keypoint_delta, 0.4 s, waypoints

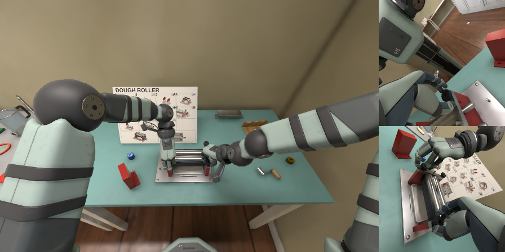R 77 506 287, 0 100 0, -58 0 81, 16, tips 8 25 104, 20 51 105, 4 55 106, -8 34 51. L -87 505 288, 1 100 0, -17 1 98, 30, tips 13 -18 104, 20 -60 105, 5 -60 105, -8 -34 55. Base. Camera 1481, 0 71 70, 100 0 0

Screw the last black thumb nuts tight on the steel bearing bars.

R501499502491499510510499488t511531486i497487494m501481492r500501497 L501500500501500496499500505t500499500i500500500m500500500r500500500 B500500500
